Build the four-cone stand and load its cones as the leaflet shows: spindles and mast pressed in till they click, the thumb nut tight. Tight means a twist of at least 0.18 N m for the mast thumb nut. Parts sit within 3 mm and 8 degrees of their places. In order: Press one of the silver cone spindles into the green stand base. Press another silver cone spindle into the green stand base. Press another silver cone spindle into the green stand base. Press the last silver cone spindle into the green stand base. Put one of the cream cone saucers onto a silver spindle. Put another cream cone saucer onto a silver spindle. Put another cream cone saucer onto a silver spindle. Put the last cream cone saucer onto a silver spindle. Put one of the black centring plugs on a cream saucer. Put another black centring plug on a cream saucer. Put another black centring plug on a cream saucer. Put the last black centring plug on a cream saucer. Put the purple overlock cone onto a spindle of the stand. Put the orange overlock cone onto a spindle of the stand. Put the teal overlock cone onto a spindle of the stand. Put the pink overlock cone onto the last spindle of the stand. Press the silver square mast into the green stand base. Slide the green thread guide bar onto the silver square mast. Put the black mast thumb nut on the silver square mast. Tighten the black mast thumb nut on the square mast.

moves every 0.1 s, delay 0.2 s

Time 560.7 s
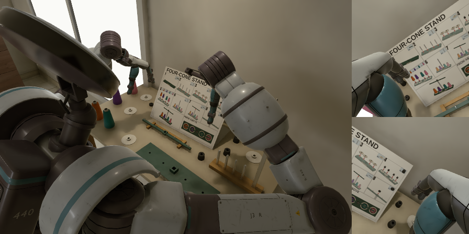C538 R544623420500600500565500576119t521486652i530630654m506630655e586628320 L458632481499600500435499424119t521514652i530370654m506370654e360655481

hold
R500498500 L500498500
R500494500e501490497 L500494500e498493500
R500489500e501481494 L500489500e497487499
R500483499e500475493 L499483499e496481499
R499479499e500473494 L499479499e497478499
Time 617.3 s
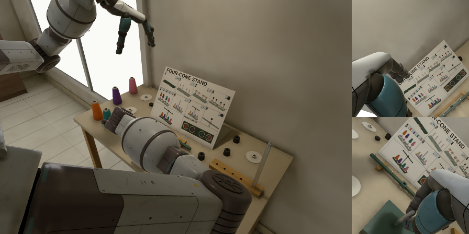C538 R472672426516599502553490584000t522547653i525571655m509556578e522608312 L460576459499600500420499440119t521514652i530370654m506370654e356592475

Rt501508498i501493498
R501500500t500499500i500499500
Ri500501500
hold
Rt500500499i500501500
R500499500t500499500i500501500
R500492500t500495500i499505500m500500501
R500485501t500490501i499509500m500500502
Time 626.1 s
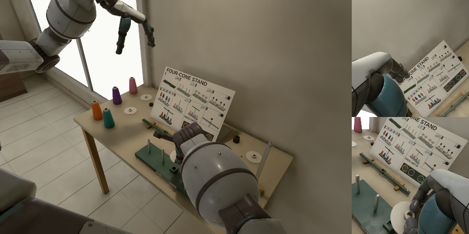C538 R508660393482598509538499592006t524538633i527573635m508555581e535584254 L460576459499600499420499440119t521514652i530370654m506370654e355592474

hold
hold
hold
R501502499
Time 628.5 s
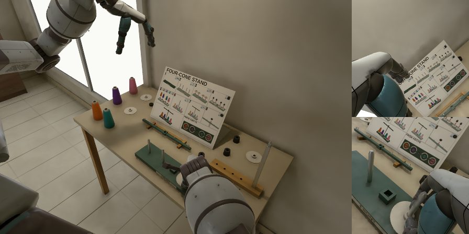C538 R513688389483598509538498592005t524538633i527573635m508555581e530596253 L460576459499600500420499440119t521514652i530370654m506370654e355592474

Rt500496500i499506500m500499505
R500499500t500493501i499509500m500500507
R500491500t500492500i499510500m500500508
R500482500t500495500i499507500m500500506
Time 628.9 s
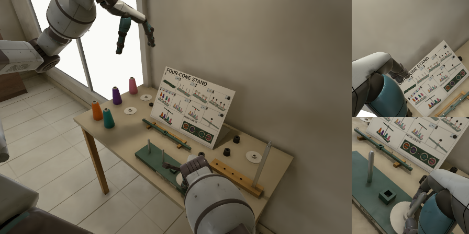C538 R513687389483598509538498592009t524536633i527576635m508554582e530596253 L460576459499600500420499440119t521514652i530370654m506370654e355592474

R500472500t500499500m500500504e506484497
R500466500m500500503
R501463501
R501466501
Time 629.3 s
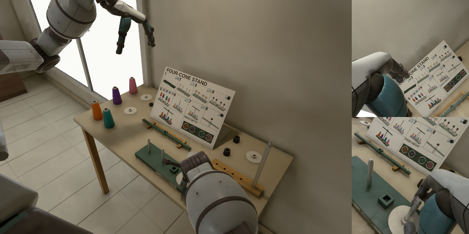C538 R513681389483598509538498592021t524529633i525586635m508554591e531592252 L460576459499600500420499440119t521514652i530370654m506370654e355592474

R505471503500501501500
R512479505500503501500
R522488509500508500500e503495506
R530495513500514500500e502501510
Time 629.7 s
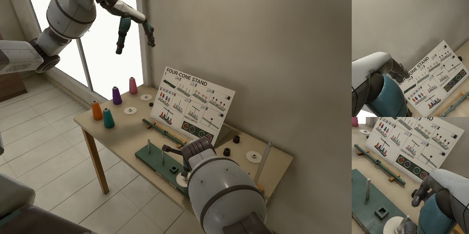C538 R514666390483598510539498592020t524530633i525586635m508554593e533586250 L460576459499600500420499440119t521514652i530370654m506370654e355592474

R535500516500518500500
R537503517500519500500
R538505516500519500500
R538506516500519499500e500510519
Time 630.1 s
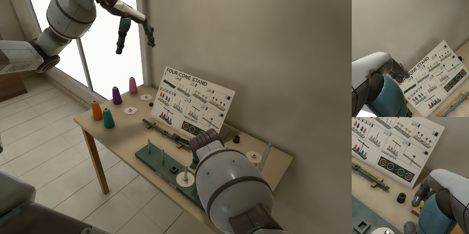C538 R526663395484598513554498584020t524530633i525586635m508554593e534586253 L460576459499600500420499440119t521514652i530370654m506370654e356592474

R538507516500519499500
R537508517500519499500
R537508517500519499500
R537508517500519499500e498511527
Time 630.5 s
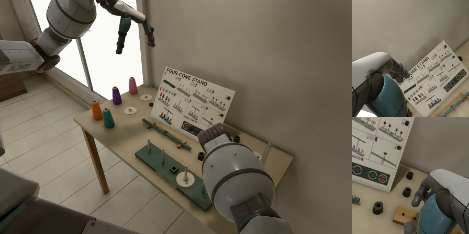C538 R542665401487598516575499566020t524530633i525586635m508554593e534590261 L460576459499600500420499440119t521514652i530370654m506370654e356592475

R537509516500519499500e498509529
R538509516500519498500e497510531
R537511516500519499500e495511533
R537511517500520499500e495511535
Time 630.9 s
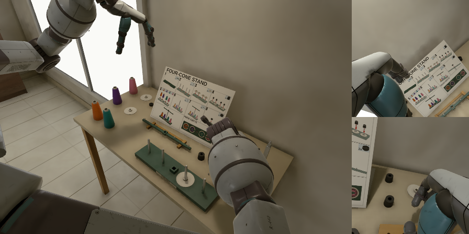C538 R558668408491598519590500544020t524530633i525586635m508554593e533595272 L460576459499600500420499440119t521514652i530370654m506370654e356592475

R537510517500520499500e494509537
R536513517499519499500e493509539
R536512517499519498500e491508542
R535515516500519498500e489508544
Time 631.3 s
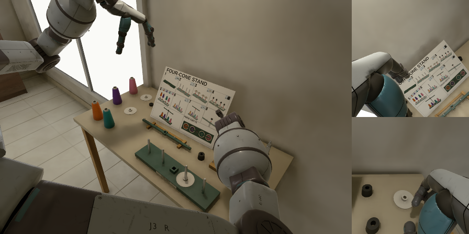C538 R574673414496598521599500517020t524530633i525586635m508554593e531599286 L460577459499600500420499440119t521514652i530370654m506370654e356592474

R533517515500519498500e486507545
R530519514500517499500e484506546
R520521510500512499500e486506536
R511519505500507498500
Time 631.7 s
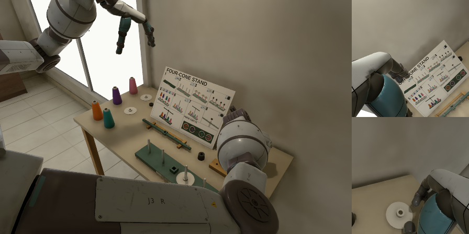C538 R589679421502598521600500490020t524530633i525586635m508554593e527602303 L460576459499600500420499440119t521514652i530370654m506370654e356592475

R505511502
R502504500
hold
hold
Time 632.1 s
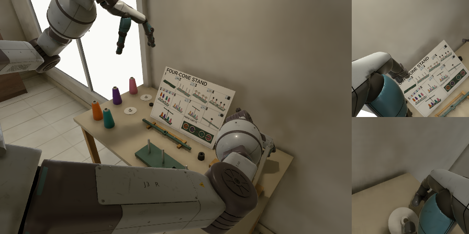C538 R595686424505598520598500478020t524530633i525586635m508554593e523604314 L460576459499600500420499440119t521514652i530370654m506370654e356592474

R499507501t500502500i500499500
R499513501t500505500i501495500
R498518501499500501500t500502499i500498499
R499515500t500499500i500499500
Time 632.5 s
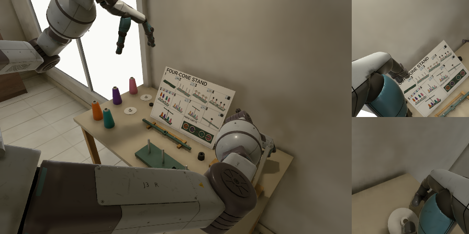C538 R595687424506598520598499478020t524530633i525586635m508554593e523604315 L460576459499600500420499440119t521514652i530370654m506370654e355592474

R499509500t500501500i500498501
Rt500501500i500497500m500500499
Rt500501500i500499500m500500501
Ri500499500m500500501
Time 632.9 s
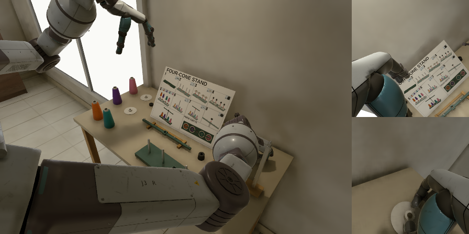C538 R594693424504598520598500478016t524532633i526583635m508554593e520607317 L460576459499600500420499440119t521514652i530370654m506370654e355592474

R500501500t500502499i500497499m500500498
R501501500t500502500i500497500m500500499
R501501500t500504500i501496500
Rt500504501i501496501m500500501
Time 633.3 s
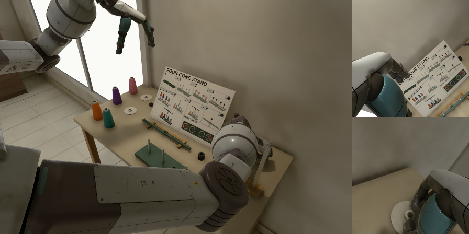C538 R594693424505598520598500478012t524535633i526580635m508554592e520607317 L460576459499600500420499440119t521514652i530370654m506370654e355592474

Ri501496500
Rt500503500i500495500
Ri500495500
Rt500499499i499500500
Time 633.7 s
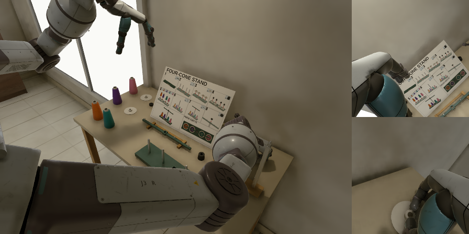C538 R595693424505598520598500478006t524538634i527575635m508554592e520607317 L460576459499600500420499440119t521514652i530370654m506370654e355592474

Rt500501499i500499499m500500499
Rt500502498i500498498m500499496
Rt500504499i500496499
Rm500500496
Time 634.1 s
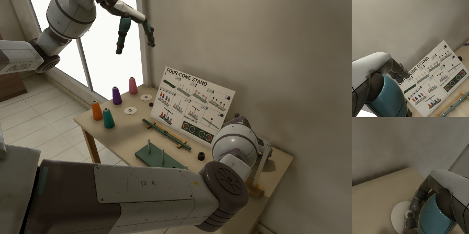C538 R595693424505598520598500478005t524539633i527574635m508554592e520607317 L460576459499600500420499440119t521514652i530370654m506370654e355592474

Rt500503499i500497499m500500496
Rt500503499m500500496
R500500500t500502499i500498499m500501497
R499493500
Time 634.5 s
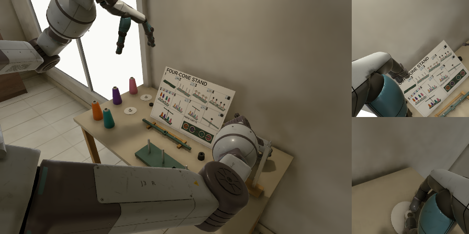C538 R595693424505598520598500478005t524539633i527573635m509554586e520607317 L460576459499600500420499440119t521514652i530370654m506370654e355592474

R495484500m500501500
R482476500501497500500t500503499m500500501e511493480
R468474497500494500500e513494472
R457475494500492500500e513496467
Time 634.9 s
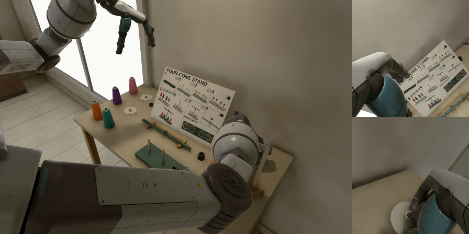C538 R593689424505598520598500479005t524539633i527573635m509555584e521606316 L460576459499600500420499440119t521514652i530370654m506370654e355592474

R452477491499491501500i500497499e511497466
R451478487499491501500m500500499e510497466
R451478484499491501500t500504499i501496498e509496466
R452480479499490501500m500501498e508495464
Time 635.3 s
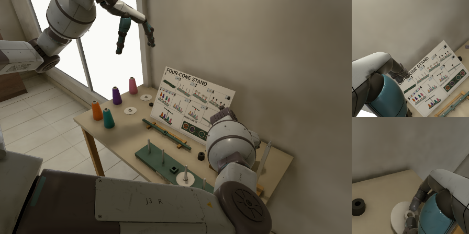C538 R575678421503598520599499490005t524539633i527573636m509554585e526604302 L460576459499600499420499440119t521514652i530370654m506370654e355592474

R454480474499490502500m500501498e507494463
R457480470500490502500m500500498e507493461
R459481466499491501500m500500498e506492460
R462483462499491501500e505491458
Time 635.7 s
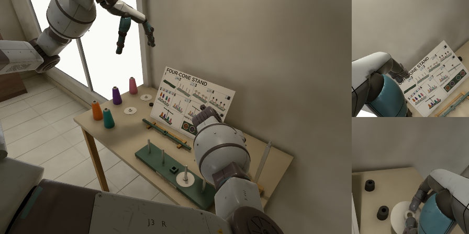C538 R555669412501598520600498503005t524539633i527573635m509555582e529602287 L460576459499600499420499440119t521514652i530370654m506370654e355592474

R466483459499490502500e504488455
R469487455499490502500e502487451
R473488452499490501500e500485449
R478492450499491501500e497484447
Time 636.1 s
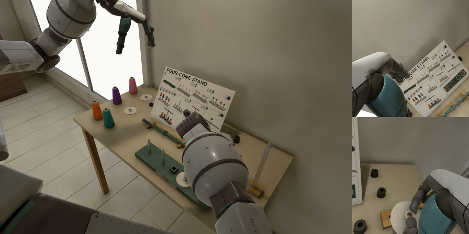C538 R539662397498598520599498517005t524539634i527573635m509555581e531599269 L460576459499600499420499440119t521514652i530370654m506370654e355592474

R482497452499492501500e495484449
R488506464500494501500
R494512478
R498510491499499501500
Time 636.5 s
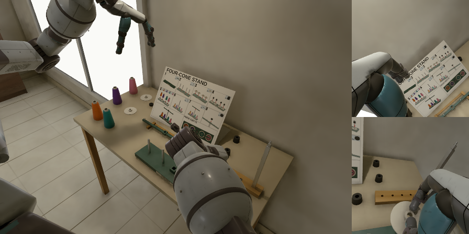C538 R530659377497598519596498528005t524539634i527573635m509555581e530593248 L460576459499600499420499440119t521514652i530370654m506370654e355592474

R500504498499499501500t500502499i500497499m500500501
Rm500499503
hold
Rt500503499m500500503
